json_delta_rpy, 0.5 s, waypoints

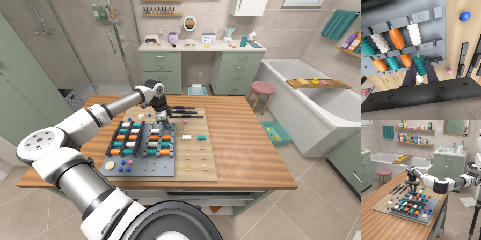R 730 -17 85, -3 -16 -99, 99 -16 -1, 24. Base. Camera 251 -13 590, 71 -11 -70, -16 -99 0

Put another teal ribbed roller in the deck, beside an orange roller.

{"arm": {"position": {"x": -0.1, "y": -0.9, "z": -4.8}, "rotation": {"roll": 0.1, "pitch": -0.1, "yaw": 0.0}, "grip": 0.00}}
